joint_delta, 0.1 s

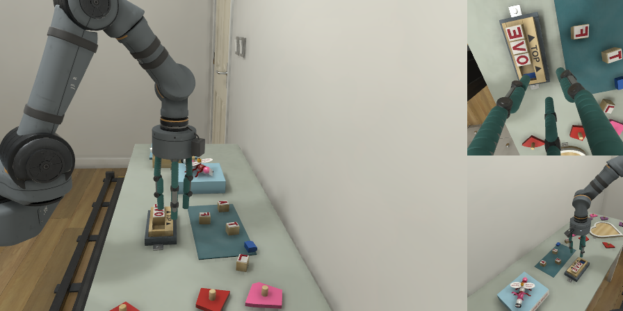R joints 39 -69 15 124 -13 49 76, 427 44 90, -1 -1 -100, 85 53 -1, 55. Torso joints 653. Camera 419 -780 508, 17 93 -32, 99 -16 5

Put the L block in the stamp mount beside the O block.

R523579552426490526370509
